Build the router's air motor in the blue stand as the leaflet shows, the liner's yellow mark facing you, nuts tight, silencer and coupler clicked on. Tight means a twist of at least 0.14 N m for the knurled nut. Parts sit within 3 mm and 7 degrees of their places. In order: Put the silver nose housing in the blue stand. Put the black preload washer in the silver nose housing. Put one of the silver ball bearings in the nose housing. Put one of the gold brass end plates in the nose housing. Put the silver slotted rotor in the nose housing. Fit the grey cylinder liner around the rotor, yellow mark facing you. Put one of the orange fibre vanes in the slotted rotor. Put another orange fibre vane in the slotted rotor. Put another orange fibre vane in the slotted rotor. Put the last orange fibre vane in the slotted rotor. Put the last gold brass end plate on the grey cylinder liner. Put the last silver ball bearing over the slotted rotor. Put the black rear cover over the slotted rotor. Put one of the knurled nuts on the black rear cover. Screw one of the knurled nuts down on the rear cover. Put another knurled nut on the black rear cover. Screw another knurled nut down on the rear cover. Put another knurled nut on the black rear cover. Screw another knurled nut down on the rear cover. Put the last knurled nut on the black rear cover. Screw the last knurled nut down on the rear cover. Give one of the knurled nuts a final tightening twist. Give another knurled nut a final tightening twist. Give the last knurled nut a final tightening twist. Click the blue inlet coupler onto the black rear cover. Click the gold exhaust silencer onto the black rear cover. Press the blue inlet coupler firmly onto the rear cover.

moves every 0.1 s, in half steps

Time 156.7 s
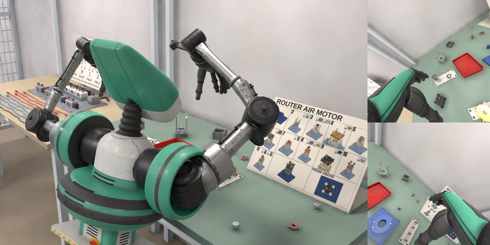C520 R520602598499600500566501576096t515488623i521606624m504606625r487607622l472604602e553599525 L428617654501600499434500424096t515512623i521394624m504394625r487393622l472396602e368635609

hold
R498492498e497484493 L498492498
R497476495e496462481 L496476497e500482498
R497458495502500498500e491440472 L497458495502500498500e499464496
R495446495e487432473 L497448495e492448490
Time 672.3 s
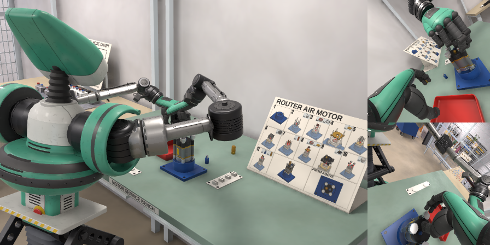C520 R491643609500600500405500532029t515525624i524568625m507569625r490540566l479539559e528599520 L493653647531594487414534537068t515495625i524412625m506412625r490460566l478461560e384622628

R498504502499452504500
R498500500498486502500
hold
hold
R500502500t500504500i500495500m500496500
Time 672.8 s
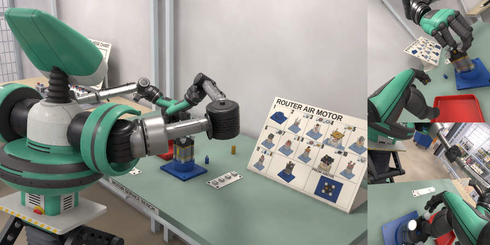C520 R491643608499600500402499520029t515525624i524568625m507569625r490540566l479539559e527601525 L493653647531594487414534537068t515495625i524412625m506412625r490460566l478461560e384622628

R500504500t500509500i500490500m500491500
Rt500503500i500498500m500499500
Rt501514496i499493498m499494498r500500498l500500498
Rt500498500i500499500m500496500r500500501l501500500
R500500500i500501500m500496500r500500501
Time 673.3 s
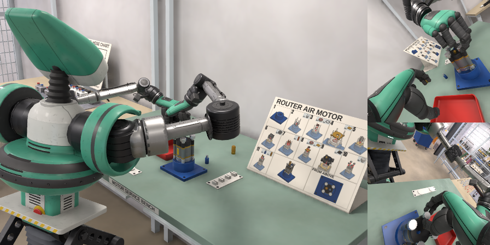C520 R491644608499600500402499520016t515530624i524562625m506562625r490540565l479539559e527601525 L493653647531594487414534537068t515495625i524412625m506412625r490460566l478461560e384622628

R498504500t501506498i499497499m500498499r500500501
R500510500500508498500t502521493i498491496m499493495r500500497l500501498e502494492
R502510498500546498500t502522493i498490497m499493496l500500497e510492459
R500508498500586498500m500492497r500500497e516492430
R500506498500602500500t504523491i498488496m500491496r500500497l501500498e513490423
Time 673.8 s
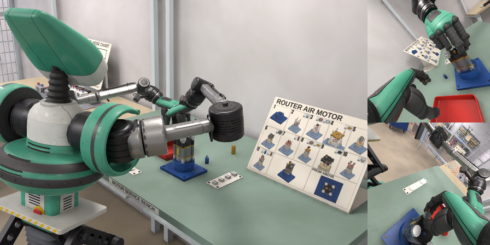C520 R491645608501600499419501559013t513533623i523561625m506561624r490540563l479539557e529599517 L493653647531594487414534537068t515495625i524412625m506412625r490460566l478461560e385622628

R500506500502600500500t506527489i498486495m500488495r500500497l501501498
R500508502502596500500t507530487i498484494m499486494l501501498e503478452
R500508500500592500500r500500497l500500498e497476471
R500506500500592498500t508530486l500500498e496474489
R500508502500592498500r500501497l500500498
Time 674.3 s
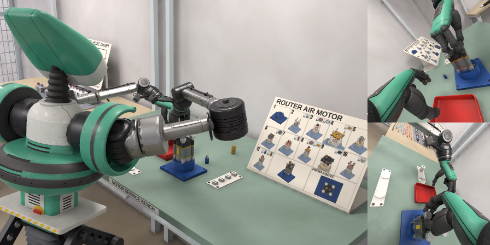C520 R491645608500600500494500600011t510534623i525559624m505561624r491540559l479540553e529594506 L493653647531594487414534537068t515495625i524412625m506412625r490460566l478461560e385622628

R502506502500590498500e496490530
R504506501500564498500t511530486i496486494m500486493l500501499
Rt513529487m500485493r499501499l500501499
R504504503500506500500
hold
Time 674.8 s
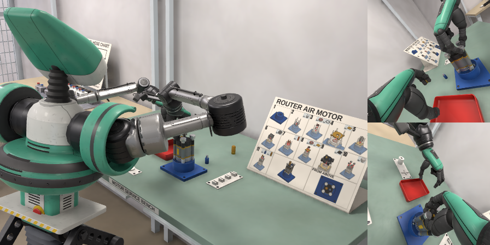C520 R491645608500600501529500596009t508535622i525558624m505561624r490542557l479541552e528592511 L493653647531594487414534537068t515495625i524412625m506412625r490460566l478461560e385622628

Rt514525490i496488495m501488494r500501499l500501499
Rt506511497i498495498m501495498
R504500501t500499500i500501500m499500500r500499500l500500501
R502500500498502500500m499501500r500499501l500499501
R502498500t500499500i500501500m499502500
R502496500t501499500i500502500m500503500
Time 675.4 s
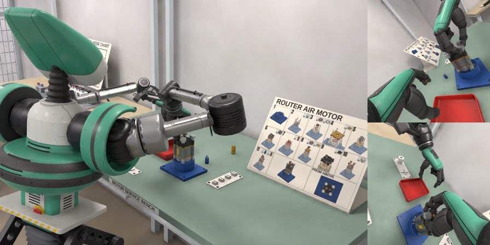C520 R491645608500600500530500596014t507533622i526561624m504562624r490541557l478541552e528592511 L493653647531594487414534537068t515495625i524412625m506412625r490460566l478461560e385622628

R502494500t501496500i500504500m500506500
R502480500t505492501i500507500m501509501r500499504l500500502
R504466501500498500500t506493502i499507501m501510502l500499503
R515470499500472500500
R531482498500438500500t503499501i499502501m501499501r500500505l501498503
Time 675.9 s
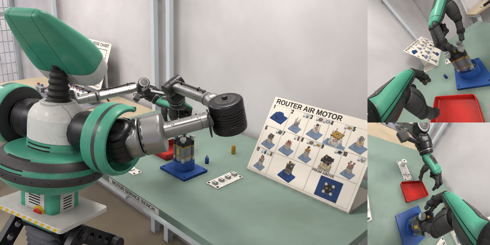C520 R493639608500600499515500599031t513525624i525569625m506572626r490540561l478540555e528592509 L493653647531594487414534537068t515495625i524412625m506412625r490460566l478461560e385622628

R542490496500420502500i499500500m501497500l501499503
R544494496500416502500t501500500l501499503
R544496496500416502500t501500500r500500502
R544496496500412502500l500500502
R541498498500414502500
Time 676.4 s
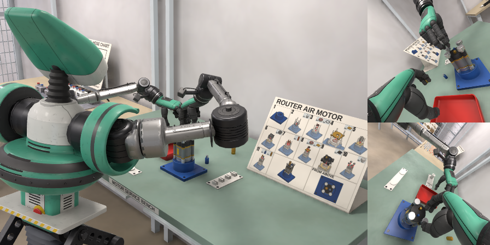C520 R505638607500600499440501580029t515525624i524568625m507569626r490540566l479538559e530599506 L493653647531594487414534537068t515495625i524412625m506412625r490460566l478461560e385622628

R527512499502444502500
R510528500
R500530498
R498522498500500498500
R500512498
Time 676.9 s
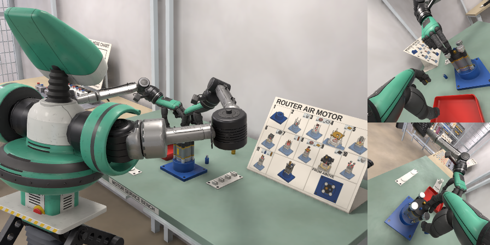C520 R507643607500600501427499569028t515525624i524568625m507568625r490540566l478539559e530602510 L493653647531594487414534537068t515495625i524412625m506412625r490460566l478461560e385622628

hold
hold
Rt500503500i500498500m500498500
Rt500508500i500492500m500492500
Rt500504500i500496500m500497500
Rt501510498i499496499m499494498r500500499l501501499
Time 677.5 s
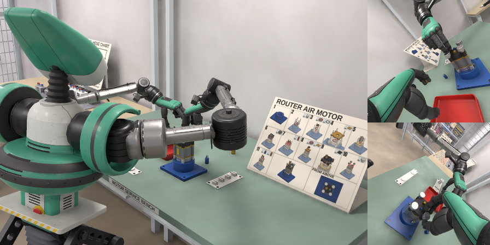C520 R507644607500600501427499569018t515530624i524563625m507563625r490540566l478539559e530602509 L493653647531594487414534537068t515495625i524412625m506412625r490460566l478461560e385622628

Rt502521493i498492497m499491496r500500497l501501498
Rt504532486i498486495m499486494l501500497
Rt504531485i498485494m499485493r500500497l500500497
Rt504531485i498484494m499484493r500500497
Rr500500497l500500498
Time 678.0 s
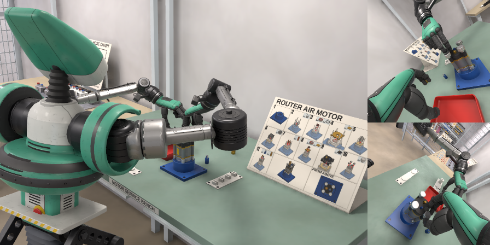C520 R508644607500600500427500569012t515534623i523561624m505561624r490540561l479539556e530602509 L494653647531594487414534537068t515495625i524412625m506412625r490460566l478461560e385622628

Rr500500497l501501498
Rr500500497l501501498
R498504502
R498510502500506500500r500501498l500500498
R498512502498542500500
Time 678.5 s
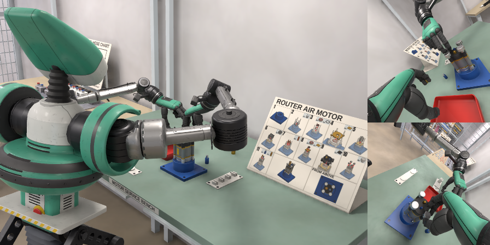C520 R508644607500600500432500573011t515534623i524561624m504560624r491540558l479540553e530602509 L493653647531594487414534537068t515495625i524412625m506412625r490460566l478461560e385622628

R498512502498580498500
R498512502500596498500m501487494r499501499l500501499
R498512502500596500500
R500512502500594500500
R500512502500596498500t508531486r500501499l500501499e499478514
